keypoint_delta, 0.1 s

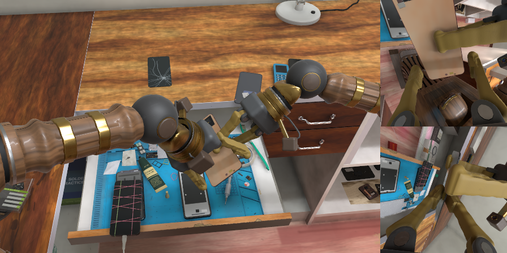R 58 520 433, -75 59 -28, -57 -80 -18, 0. L 60 522 385, 54 82 20, 77 -57 29, 89. Camera 812, 0 73 68, 100 0 0

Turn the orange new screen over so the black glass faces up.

R500500500497496499502503502 L496495499508494503491506496
